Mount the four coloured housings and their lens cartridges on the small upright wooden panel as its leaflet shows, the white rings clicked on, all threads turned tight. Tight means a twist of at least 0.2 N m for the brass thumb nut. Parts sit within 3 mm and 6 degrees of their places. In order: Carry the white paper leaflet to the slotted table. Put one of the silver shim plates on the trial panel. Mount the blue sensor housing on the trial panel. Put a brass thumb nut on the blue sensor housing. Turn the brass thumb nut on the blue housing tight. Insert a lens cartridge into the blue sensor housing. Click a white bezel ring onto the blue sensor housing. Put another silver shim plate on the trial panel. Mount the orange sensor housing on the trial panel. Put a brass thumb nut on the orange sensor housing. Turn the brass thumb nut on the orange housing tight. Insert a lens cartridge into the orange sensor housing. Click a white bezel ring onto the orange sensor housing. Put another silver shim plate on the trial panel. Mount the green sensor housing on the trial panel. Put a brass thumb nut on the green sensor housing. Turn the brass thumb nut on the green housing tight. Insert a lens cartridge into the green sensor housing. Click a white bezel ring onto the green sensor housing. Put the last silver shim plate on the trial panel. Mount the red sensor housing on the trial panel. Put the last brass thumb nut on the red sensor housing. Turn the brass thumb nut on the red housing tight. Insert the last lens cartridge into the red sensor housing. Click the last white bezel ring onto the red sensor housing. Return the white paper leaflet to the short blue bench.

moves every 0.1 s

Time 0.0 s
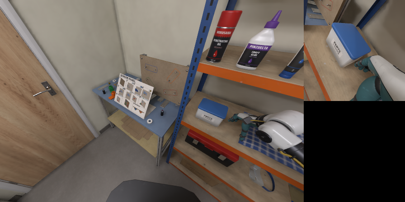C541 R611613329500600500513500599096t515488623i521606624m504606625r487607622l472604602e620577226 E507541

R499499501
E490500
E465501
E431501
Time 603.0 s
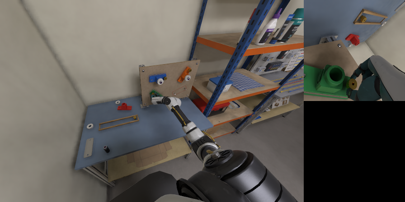C542 R501627417470500595415545474011t514528624i518563626m507545563r490543556l478542551e559614301 E470542

Rt499497500i501504500
Rt500496500i500505500m500500502r500499501l500499501
Rt501497500i499504500m500499506r500497503
Rt501499500i498502500r500498506l500499504
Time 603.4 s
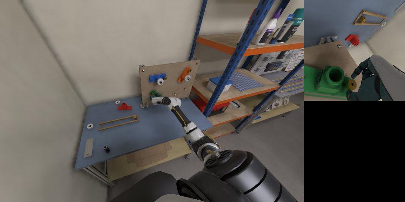C542 R501627416470500595415546473017t514524625i517568625m507544567r490540558l478541552e559614300 E470542

Rt501507500i497497500m499499509r500499509l501498508
Rt501507500i498496500
Rt500506500i499495500
Rt500500499i500494500
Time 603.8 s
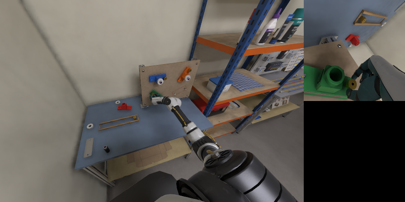C542 R501627417470500595415546474011t515528625i515565626m506543574r490540566l479539559e559614300 E470542

Rt500502499i500498499
Rt501507498i501495498m500500499r500500499
Rt501509498i501495498m500500497r500500497l501500498
hold
Rm500500497r500500497l501500497
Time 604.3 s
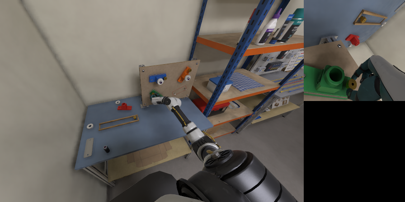C542 R501627417470500595415546474010t515528624i516563625m506543572r490540564l479539557e559614300 E470542

Rm500500497r500500497
Rt501507499m500500497r500500497l500500498
hold
Rm500500497r500501498l500501499
hold
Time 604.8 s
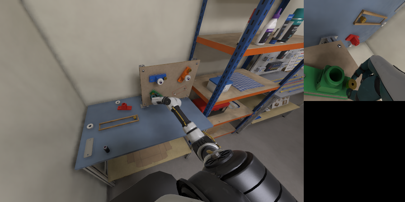C542 R501627417470500595415546474010t515528625i516563625m506544568r490540560l479539555e559614300 E470542

hold
Rr500501499l500501499
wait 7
Rt500502499i500498499m500500501r500500501l500500501
Rt500496500i500504500m500500502r500500502l500500502
Rt498496500i502504500m500500503r500500503
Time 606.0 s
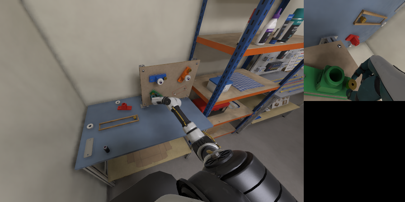C542 R501627416470500595415546473014t514526624i516565625m506544568r490542561l478541555e559614300 E470542

Rt493498500i507503500m500500503l500499502
Rt488502500i512498500m500500503r500499502l501499502
Rt486507500i513494500r500499502
Rt491508500i509492500m500500502l500500501
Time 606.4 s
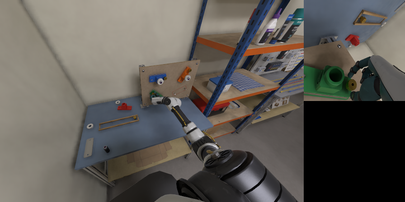C542 R501627416470500595415546473010t500528625i530563625m506544571r491541563l479540557e559614300 E470542

Rt498508500i502492500r500500501l500500501
Rt504508500i497492499r500500501
Rt506508499i494492498m500500501
Rt507505500i496495499r500500501l500500501
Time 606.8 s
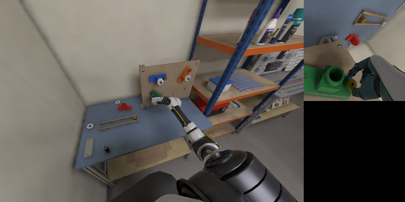C542 R501627417470500595415546474001t501534625i529556625m506543572r491541564l479540558e559614300 E470542

Rt507504500i496497499
Rt508503500i496497498
Rt509503499i495498498
Rt510503499i494497498r500500501
